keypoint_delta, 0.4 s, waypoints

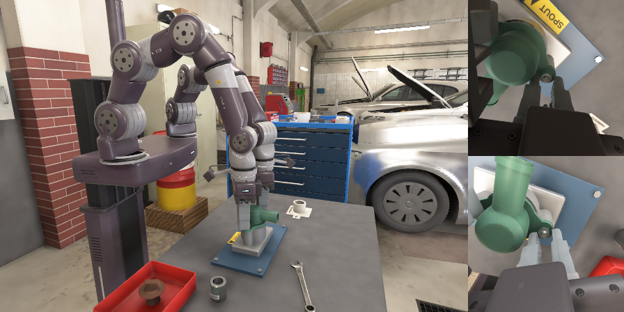R 19 339 661, -1 100 0, 9 0 -100, 18. L 77 338 749, 0 100 0, -11 0 99, 18. Base. Camera 433, 0 23 97, 100 2 0

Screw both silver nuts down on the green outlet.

R502500498488500497512500503 L500500502488500497512500503 B500500500
